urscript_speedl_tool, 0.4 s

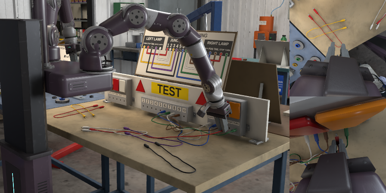R 333 470 1530, 30 91 28, 68 0 -73, 11. L -361 270 1954, 14 99 -1, -3 -1 -100, 21. Base. Camera 530, 0 21 98, 100 0 0

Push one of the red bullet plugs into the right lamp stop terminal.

speedl(in_tool([0.006, 0.000, 0.002, 0.00, 0.00, 0.00]), a=5) # right
rq_move(255) # right
speedl(in_tool([0.000, 0.000, 0.000, 0.00, 0.00, 0.00]), a=5) # left
rq_move(198) # left
set_base([0.000, 0.000, 0.000])
